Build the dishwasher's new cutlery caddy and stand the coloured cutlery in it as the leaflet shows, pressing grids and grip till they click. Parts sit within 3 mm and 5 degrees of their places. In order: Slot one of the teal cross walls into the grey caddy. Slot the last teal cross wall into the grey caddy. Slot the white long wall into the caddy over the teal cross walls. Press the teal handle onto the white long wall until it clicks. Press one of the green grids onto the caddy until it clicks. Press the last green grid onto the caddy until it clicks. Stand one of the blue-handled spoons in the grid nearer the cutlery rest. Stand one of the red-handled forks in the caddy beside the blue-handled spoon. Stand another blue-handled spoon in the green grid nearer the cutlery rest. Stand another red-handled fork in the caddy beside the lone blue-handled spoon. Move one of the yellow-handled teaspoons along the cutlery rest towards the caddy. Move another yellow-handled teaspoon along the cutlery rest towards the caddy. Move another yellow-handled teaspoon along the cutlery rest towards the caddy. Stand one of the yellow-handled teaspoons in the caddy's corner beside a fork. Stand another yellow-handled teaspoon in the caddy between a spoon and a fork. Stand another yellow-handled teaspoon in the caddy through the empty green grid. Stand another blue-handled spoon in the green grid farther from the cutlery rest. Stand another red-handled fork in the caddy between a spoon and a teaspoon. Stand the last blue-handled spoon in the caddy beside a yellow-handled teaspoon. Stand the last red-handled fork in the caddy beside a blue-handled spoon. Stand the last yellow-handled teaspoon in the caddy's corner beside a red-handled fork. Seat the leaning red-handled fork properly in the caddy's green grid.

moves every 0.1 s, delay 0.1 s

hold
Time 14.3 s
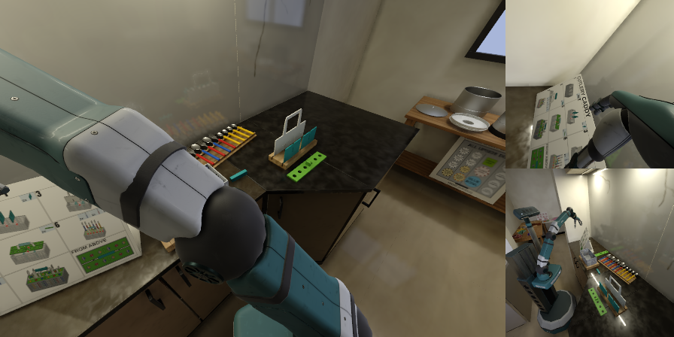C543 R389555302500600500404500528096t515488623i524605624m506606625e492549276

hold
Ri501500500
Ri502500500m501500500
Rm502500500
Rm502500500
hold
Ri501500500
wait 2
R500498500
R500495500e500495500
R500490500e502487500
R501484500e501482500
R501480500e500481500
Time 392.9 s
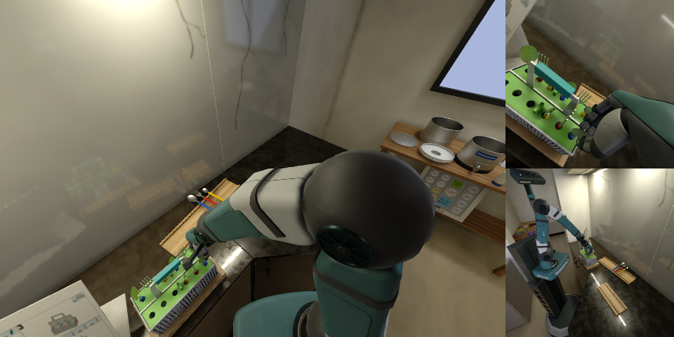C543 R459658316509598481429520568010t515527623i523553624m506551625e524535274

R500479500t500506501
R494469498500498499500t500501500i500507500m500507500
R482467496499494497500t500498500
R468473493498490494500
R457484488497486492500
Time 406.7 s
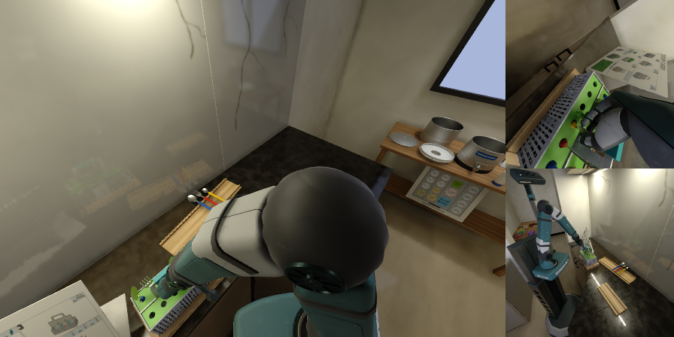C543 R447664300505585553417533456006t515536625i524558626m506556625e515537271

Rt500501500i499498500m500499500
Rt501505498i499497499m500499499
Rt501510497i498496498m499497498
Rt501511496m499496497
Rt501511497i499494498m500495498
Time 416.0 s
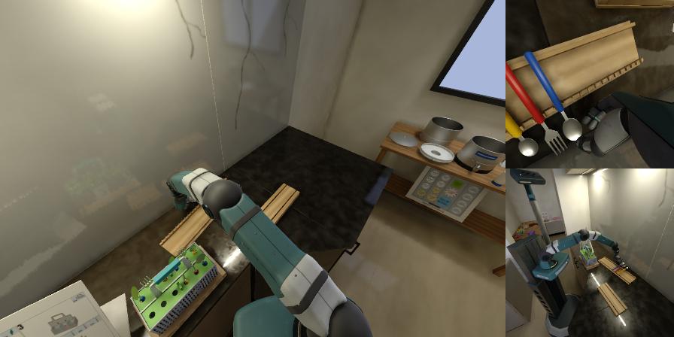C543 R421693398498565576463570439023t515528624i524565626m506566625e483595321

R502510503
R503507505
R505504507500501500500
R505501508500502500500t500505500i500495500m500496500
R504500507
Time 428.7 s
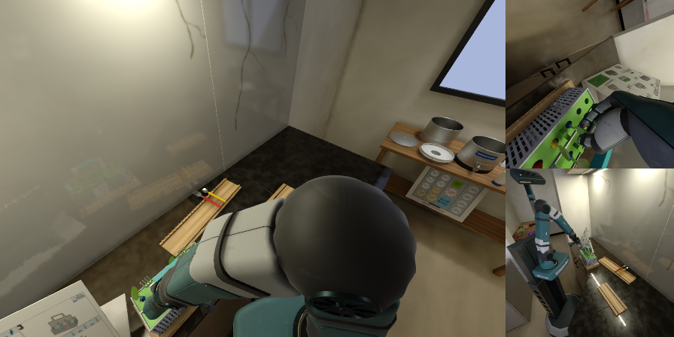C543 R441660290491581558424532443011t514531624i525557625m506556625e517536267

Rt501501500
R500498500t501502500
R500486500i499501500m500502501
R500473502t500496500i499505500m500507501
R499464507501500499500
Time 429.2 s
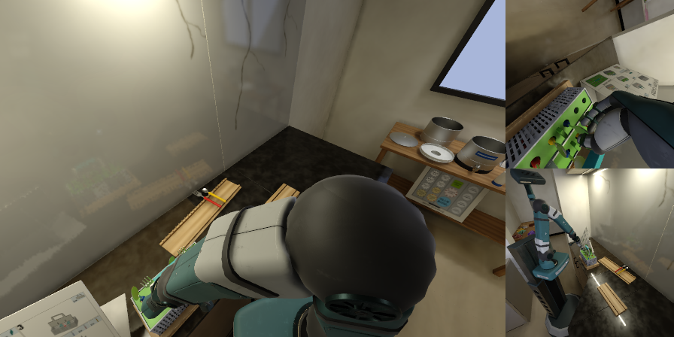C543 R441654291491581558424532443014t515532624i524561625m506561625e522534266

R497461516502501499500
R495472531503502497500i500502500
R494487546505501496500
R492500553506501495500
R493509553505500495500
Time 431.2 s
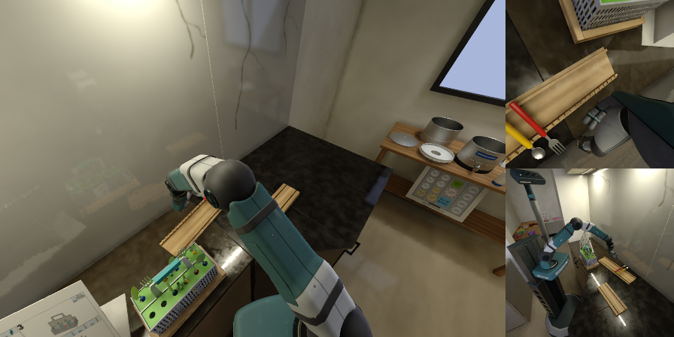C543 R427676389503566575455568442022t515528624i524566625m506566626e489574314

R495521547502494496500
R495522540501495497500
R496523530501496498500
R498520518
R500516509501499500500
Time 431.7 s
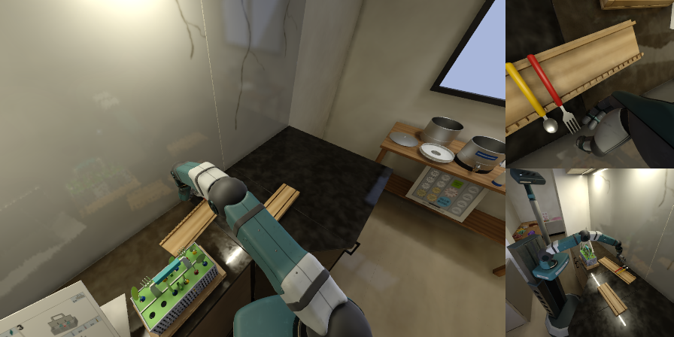C544 R425688408501565576463571440022t515528624i524566625m506566626e486598324

R500509503
hold
hold
hold
hold
R501507499
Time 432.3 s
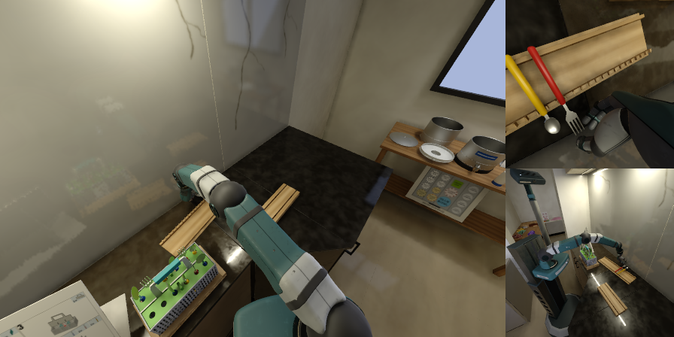C543 R425690409500564577464571440022t515528624i524566625m506566626e485600325

R501513498501500501500
R501514499
R501513500
R502511502
R502508503
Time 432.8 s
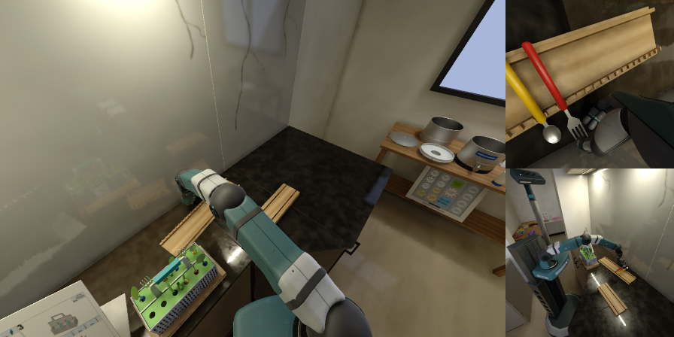C543 R426697408500564577463572441022t515528624i524566625m506566626e485603326

R503503505500501500500
R504501505t500505500i500496500m500495500
R503501505
R503501504i500496500
R502499503t501503499i500499500m500498499
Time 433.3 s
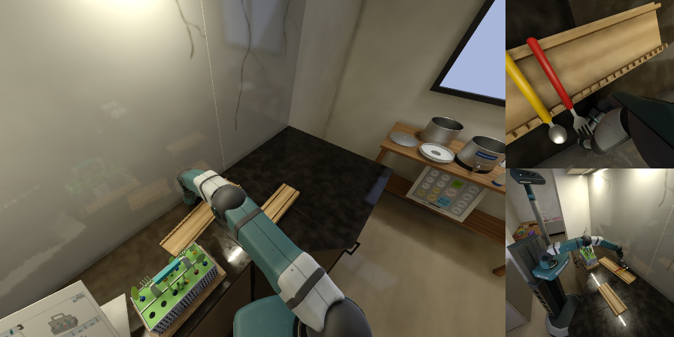C543 R427698411501564577463572441013t515533624i523561625m506561625e486606327

Rt501506498i500497499m500497498
Rt500501500i501500500m500499500
R500500500t500503500i500498500m500498500
Rt500505498i499497499m500497499
Rt500501501i500497500m500496500
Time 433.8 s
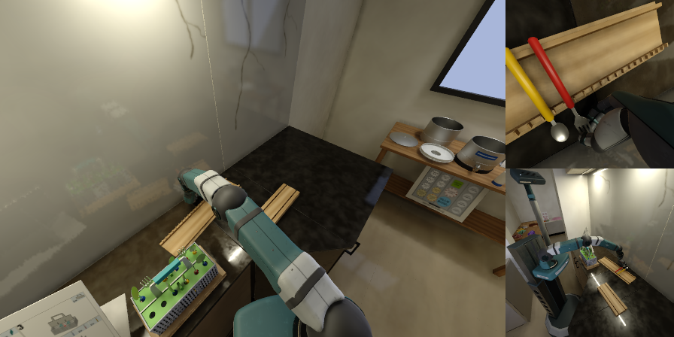C543 R427698411501563577463572441007t515537623i524559625m506558625e486606327

Rt500501502i500497501
Rt500499502m500498501
Rt500503500i500496500m500496500
Rt500506500i500494500
Ri500494500m500496500
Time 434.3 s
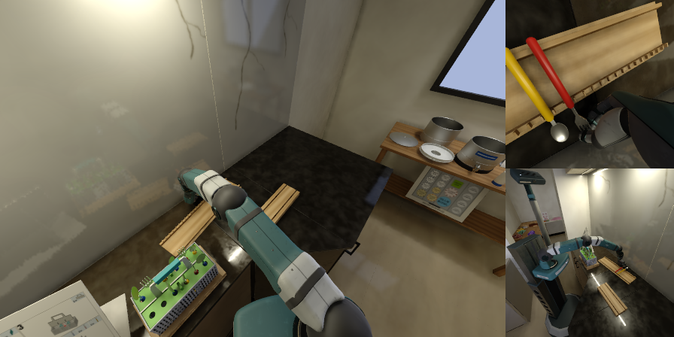C543 R427698411501563577463572441000t515539625i524554626m506554625e486606327

Rt500502499i500499499m500500499
Rt501506497i499498498m500498498
Rt501510495i499497497m500496497
Rt501509496i499497498m500496498
Rt501509497i499496498m500495498
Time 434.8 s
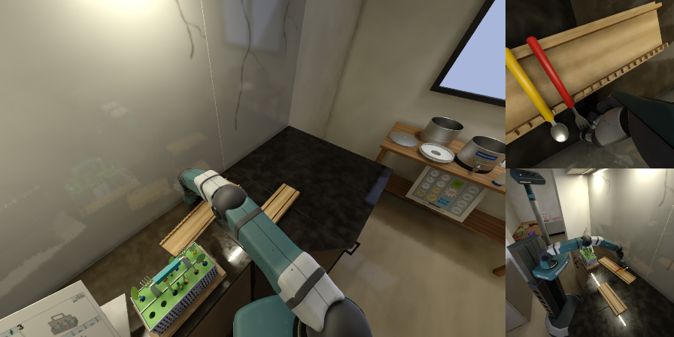C543 R427698411501563577463572441000t515541624i524554625m506554625e486606327

hold
hold
R500491500500501500500i499496499
R501482500
R501477500
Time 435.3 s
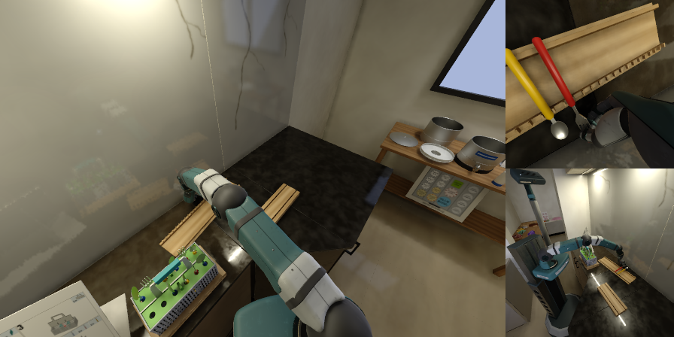C543 R427694411501564577462572442000t516541624i524554625m507553625e486603326

R500477500
R500486500
R500495500
hold
hold
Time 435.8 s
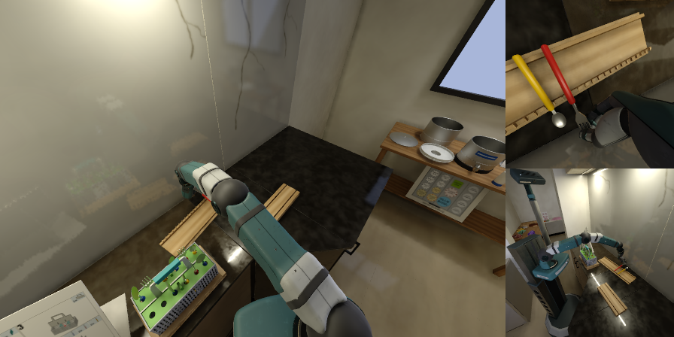C544 R427688411501564577462572441000t516541624i524555626m507553624e487598326

R498488495
R495479487499500500500
R489481472500500501500
R483489460500499503500
R479491455500499503500
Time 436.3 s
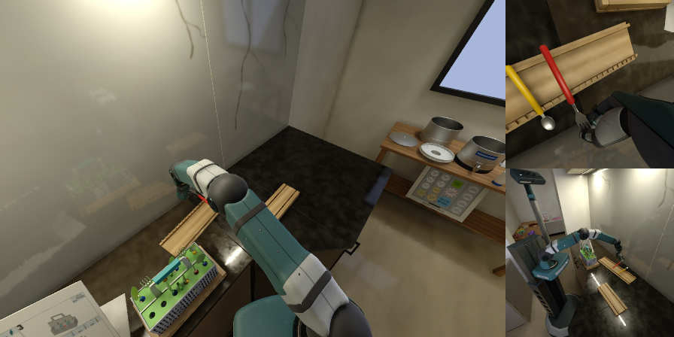C543 R422680400499564577460571441000t516541624i524555626m507553624e486587320

R479489453500499504500
R483485453499499503500
R486483451497499501500
R488483451497498500500
R488485450498497500500
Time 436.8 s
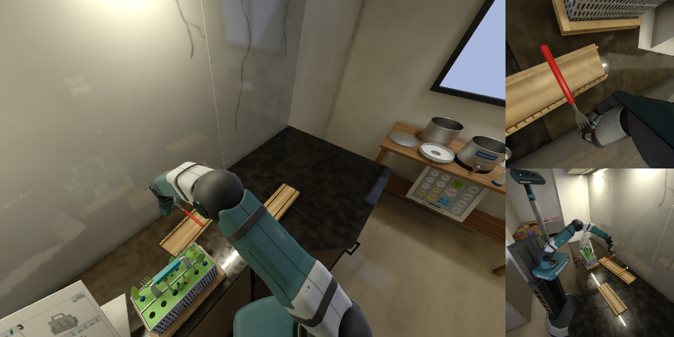C543 R413673374494565576459567439000t516541624i524555626m507553624e484571306

R486490450498498502500
R483497452499498504500
R479511458501498507500
R478521464502499510500
R487523470502499509500
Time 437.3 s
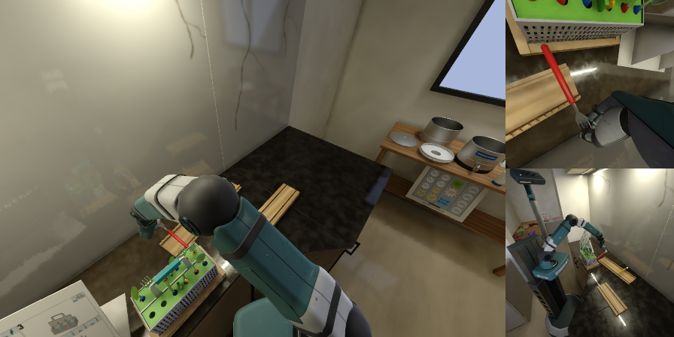C543 R403675350484563576454563438000t516541624i524555626m507553624e481566296

R497519476502499507500
R501510486
R500503495
hold
R499500499500500500500
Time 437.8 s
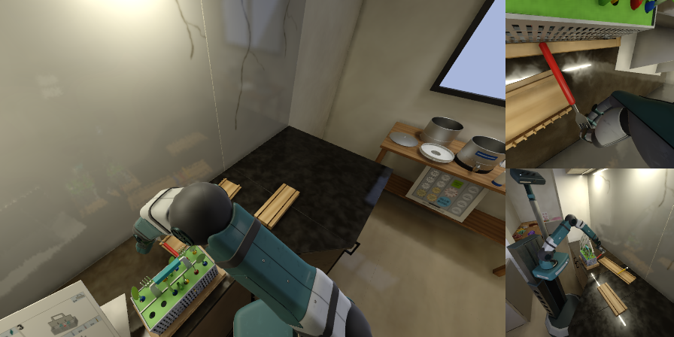C544 R402680344480561577451561438000t516541624i524554625m507553624e480566293

R500498498
R498492490500498501500
R496484482500497501500
R498473480498501502500
R501465481496505504500
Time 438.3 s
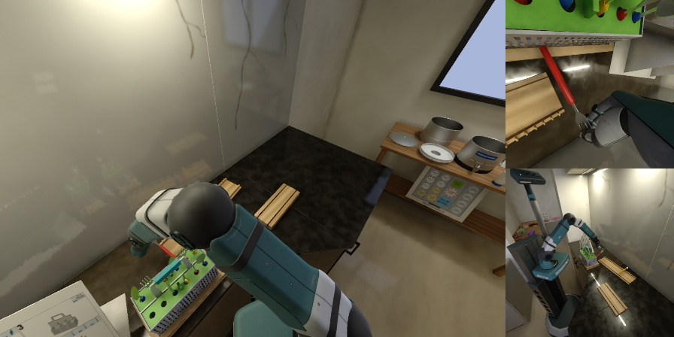C543 R401673338478561576450560437000t516541624i524555626m507553624e483561289

R504462482495507505500
R508462482495508505500t500508497i499494497m499497499
R512463481494509505500
R515465481494509505500
R519467480493509506500
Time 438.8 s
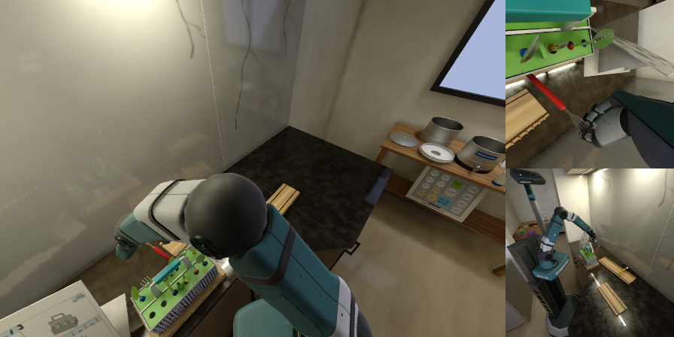C543 R406652327482566573435548441000t516541624i524555625m506552624e496547281

R521470479493510506500
R524474477493510505500
R522475477493509505500
R506468484497504506500i498494498m500499499
R487461490501499507500
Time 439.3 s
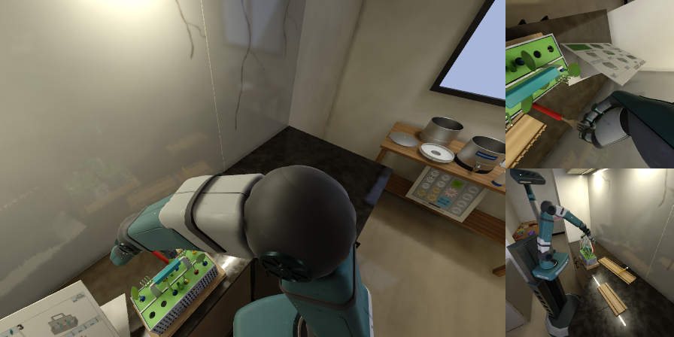C543 R416636315484572568422533447000t516541624i524554625m506552624e513537272

R475462486503496510500
R473465479503495513500
R481466471503494513500
R492466465501494510500
R507468462498495508500
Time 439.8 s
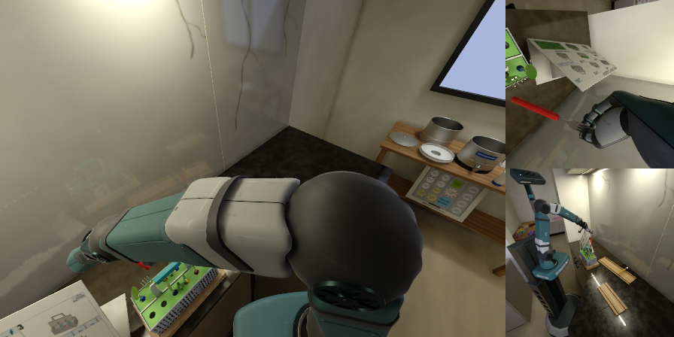C543 R405616303464563568422519441000t515541624i524553625m506554624e521535267

R521475461496497506500
R531490463496497504500
R536507466497496503500
R536522472498496501500
R534530478499496499500i499496499m500496499
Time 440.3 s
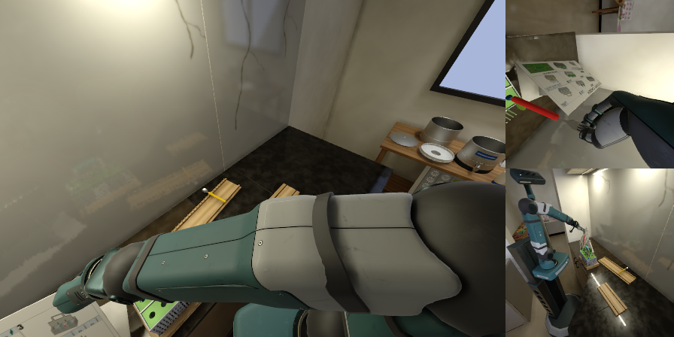C543 R420614284454563562425510435000t515541624i524553625m506554624e541532262

R528533484500497498500
R521530490500498497500
R511524496
R502517501
R499509502500500499500
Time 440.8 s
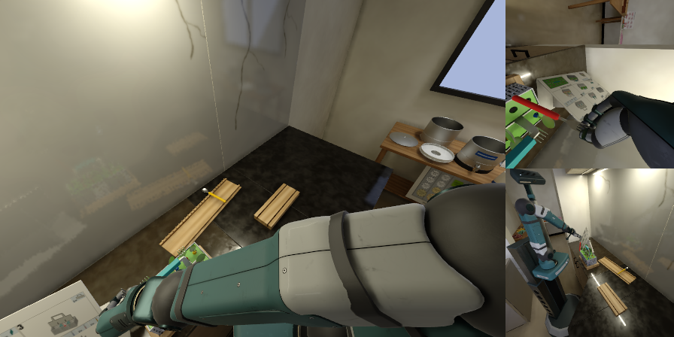C543 R429628280454565561427512433000t515541624i523554625m506553625e540532262

hold
hold
hold
hold
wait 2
R496501507500502500500
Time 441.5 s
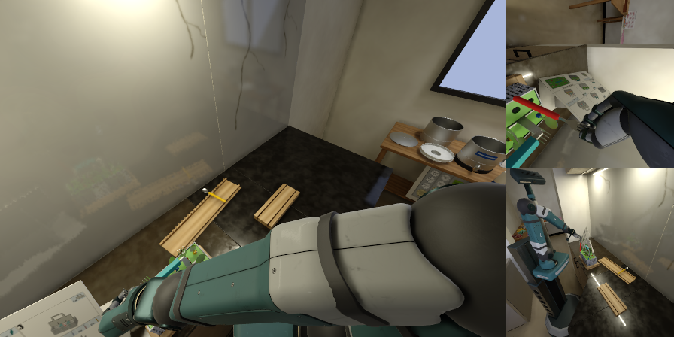C543 R429629280455565561427512433000t515541624i523554625m506553625e540532262

R492503513500503500500
R490505515500503500500
R491505515500503500500
R493504511500502500500
R495503507500502500500
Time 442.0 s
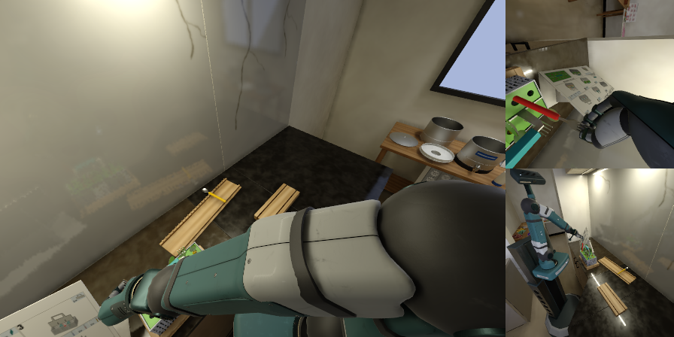C543 R425631286458565563424512436000t515541624i523554625m506553625e533533263

R497502504
hold
hold
hold
hold
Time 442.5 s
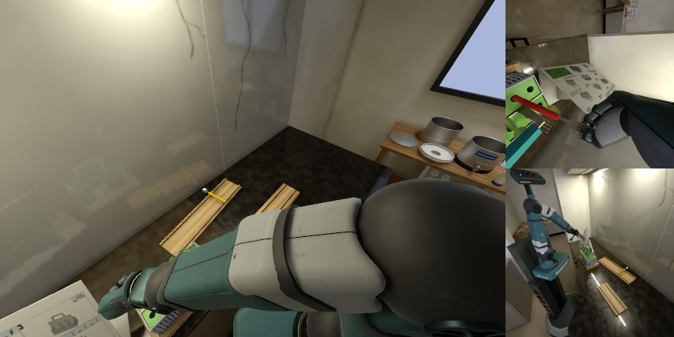C543 R424632288459565564423512437000t515541624i523554625m506553625e531533264

R499502501
R497504502
R497506502
R497506501
R499505501
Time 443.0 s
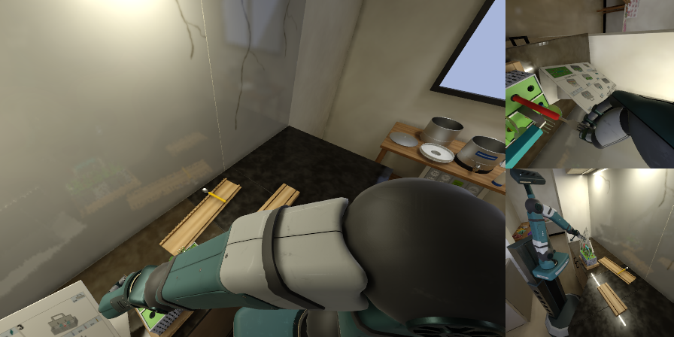C543 R422634289459565564423512438000t515541624i523554625m506553625e528533264

R501504500
hold
hold
R500501500
hold
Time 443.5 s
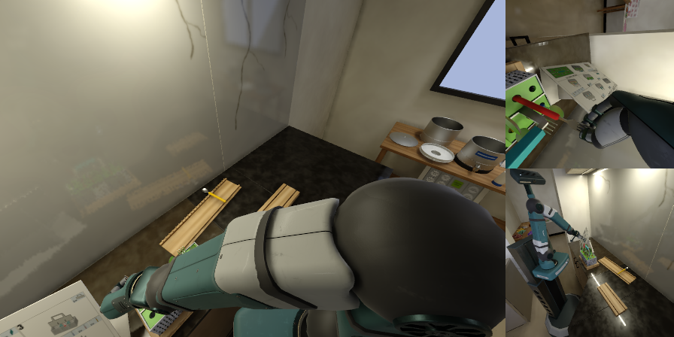C543 R423635289459565564423512438000t515541624i523554625m506553625e527533264

R500500500
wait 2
R508509498497502497500
R515519496494504495500
R517525495493505493500
R517529494492505491500
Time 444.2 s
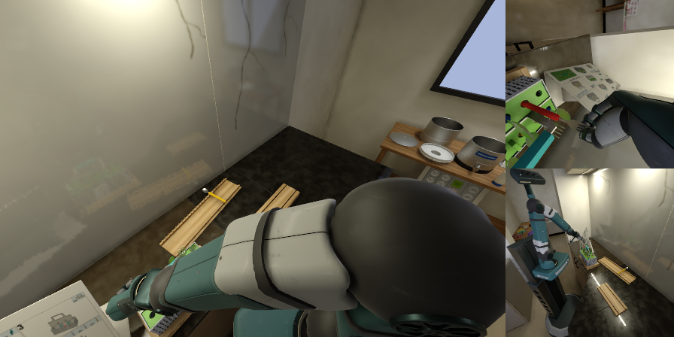C543 R427641287465571561421513440000t515541624i524554625m506553625e525534265

R514529495492506491500
R511527496492506492500
R507521498494505493500
R504514499496504495500
R502507499
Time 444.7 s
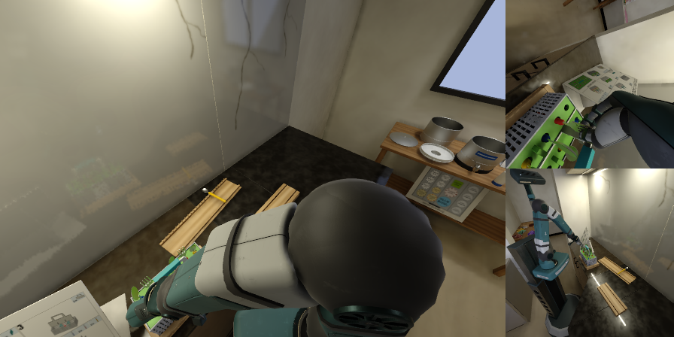C543 R434656285482582554417517446000t516541624i524555626m506552624e518535266

hold
hold
R500500499
hold
hold
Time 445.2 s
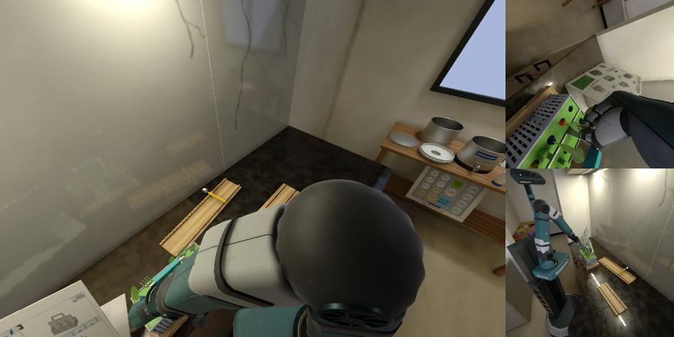C543 R434657285483583553417517447000t516541624i524555626m506552624e517536266

R500502500
R500504500
hold
hold
hold
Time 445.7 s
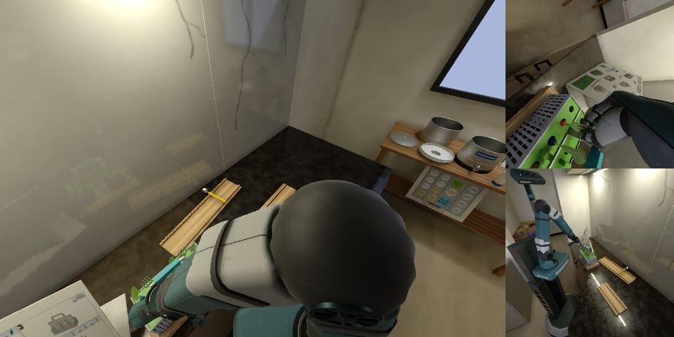C543 R434658285483583553417517447000t516540624i524555626m506552624e516536266

Rt500504499i500497499m500499500
R501498500t501500500i500499500m500499500
R501487500t500498500i500502500m500502500
R500474502t500500499i500501500m500501500
R499466513501501499500t499498500i500503500m500503500
R498468527503503497500t500496500i500504500m500504500
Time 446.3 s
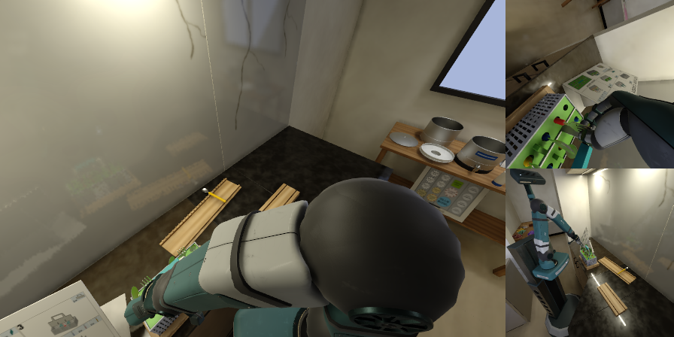C543 R434648287484582554417518448002t516538624i524557626m506554624e524534265

R497480541504503496500t499488500i500510499m500511500
R497494551506503495500t500490500
R498504555506503494500i500506500m500508501
R499510556506502494500t500498500
R500515555506501493500
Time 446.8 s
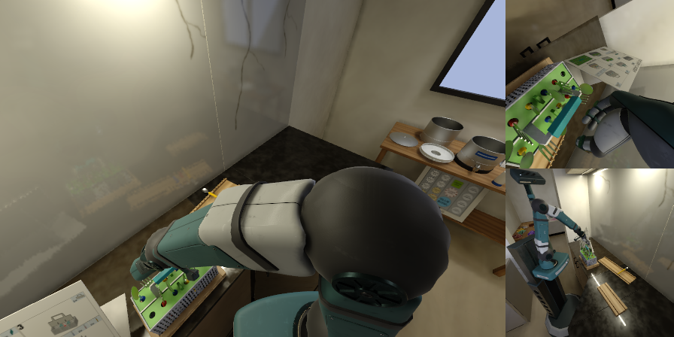C543 R433645313495578562417531454023t516528624i524566625m506565625e520535271

R501518555505500493500m500501500
R502520554505499493500
R502522554505498493500
R502523553504498493500
R502523552503498493500
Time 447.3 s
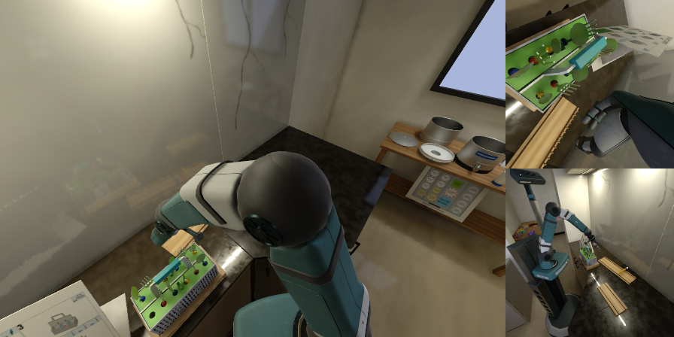C543 R433656341504573568423546456023t515528624i524566626m506566625e506543285

R502523552503498493500
R502524551503497493500
R502524551502497493500
R502523552502496494500
R502522552502496494500
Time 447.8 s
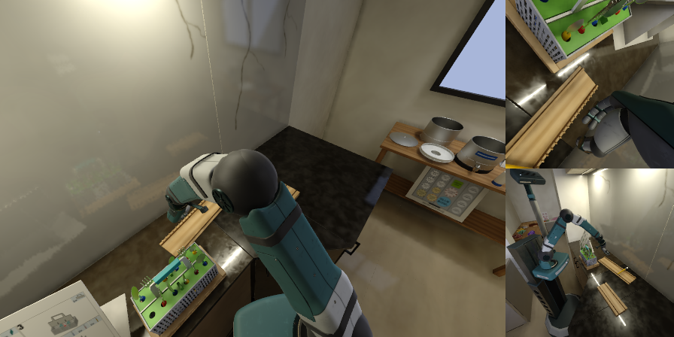C543 R434668369510569571433558454023t515528624i524566626m506566625e496557302

R502522551501496494500
R502521551501496494500
R502520552501496495500
R502519552501496495500
R502519550500495495500
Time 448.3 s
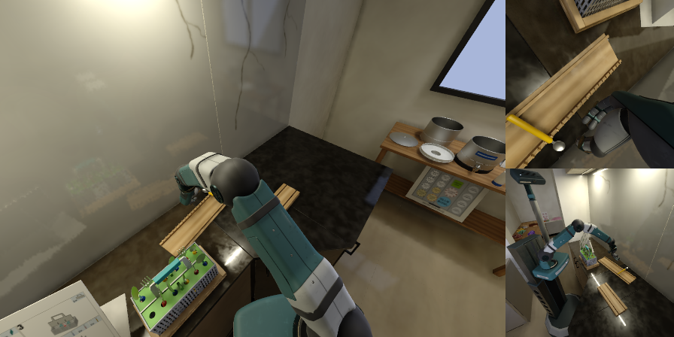C543 R435679398513567573443565450023t515528624i524566626m506566625e491577319

R502521543500496496500
R502522533501497497500
R501520520
R501516510501499499500
R501509503
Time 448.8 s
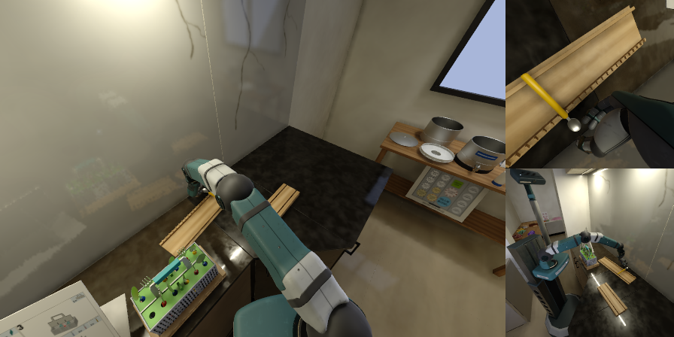C544 R436689413513567573449568447023t515528624i524566626m506566625e490597328

R500503500
hold
R500500500500500500500
R500500500
hold
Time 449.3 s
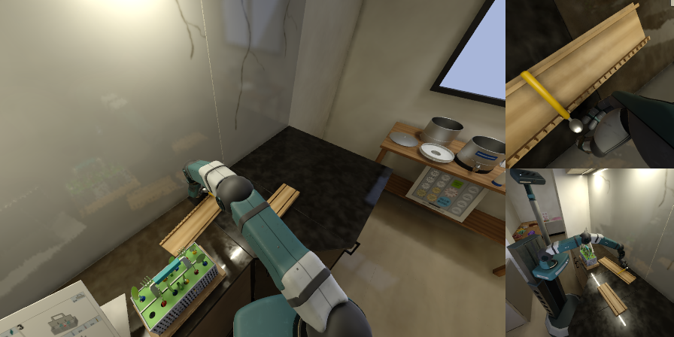C544 R436690413513567573450568447023t515528624i524566626m506566625e490598328

hold
R500505500
R500512500501500501500
R500515500
R500514501
R501510502
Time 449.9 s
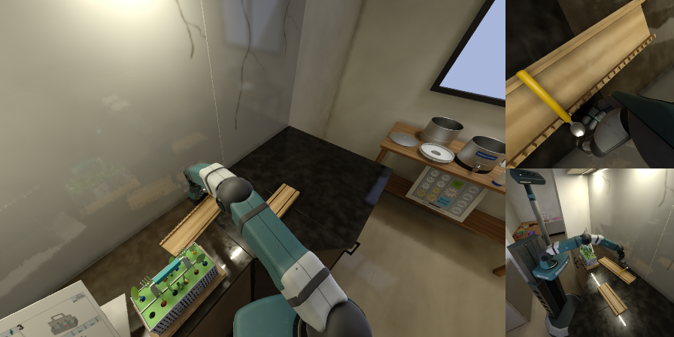C543 R436695413512566574449568447023t515528624i524566626m506566625e489601328

R503507503
R504503503500501500500
R504501503t500504500i500495500m500495500
R503501504
R503500503
